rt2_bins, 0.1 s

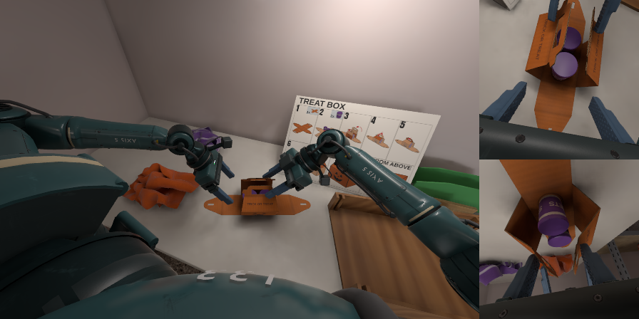R 431 159 103, -37 56 -74, -83 -55 0, 61. L 368 261 91, 28 -45 -84, -84 -54 1, 92. Base. Camera 99 46 512, 62 41 -67, 55 -84 0

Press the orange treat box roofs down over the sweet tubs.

0 128 128 127 128 128 128 137 128 127 127 128 128 128 41 128 128 128
